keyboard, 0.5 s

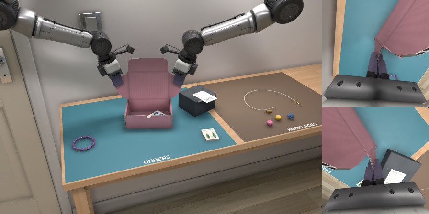R 66 498 1027, -27 96 11, 37 -1 93, 1. L -175 497 1021, 27 96 13, 41 1 -91, 1. Base. Camera 650, 0 52 86, 100 1 0

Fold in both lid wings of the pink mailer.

R> a8 f1 s12 e20 x1 L> d8 f1 s12 q20 x1
